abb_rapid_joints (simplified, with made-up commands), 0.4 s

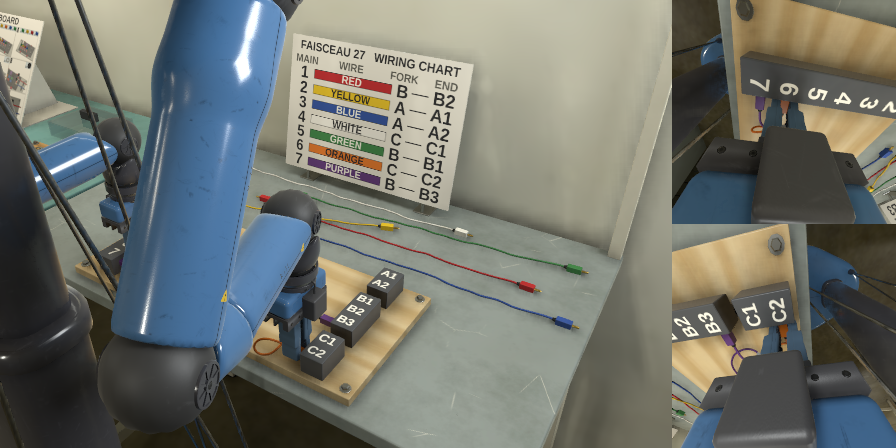R joints -16 -45 136 0 -91 106, 163 -190 895, 0 1 -100, -100 0 0, 13. L joints -9 -37 133 0 -96 99, 210 195 894, 0 0 -100, 100 0 0, 11. Torso joints 768. Base. Camera -378 -611 1534, 71 46 -53, 54 -84 0
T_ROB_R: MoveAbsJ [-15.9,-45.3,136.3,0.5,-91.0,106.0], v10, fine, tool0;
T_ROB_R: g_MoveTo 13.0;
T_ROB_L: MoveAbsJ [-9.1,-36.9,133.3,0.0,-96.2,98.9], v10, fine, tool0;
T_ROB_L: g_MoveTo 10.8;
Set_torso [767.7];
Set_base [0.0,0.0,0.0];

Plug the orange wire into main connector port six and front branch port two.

T_ROB_R: MoveAbsJ [-17.8,-45.3,136.3,0.0,-91.1,107.8], v20, fine, tool0;
T_ROB_R: g_MoveTo 25.8;
T_ROB_L: MoveAbsJ [-9.7,-36.8,133.2,-0.4,-96.4,99.6], v10, fine, tool0;
T_ROB_L: g_MoveTo 22.6;
Set_base [0.1,0.1,0.0];
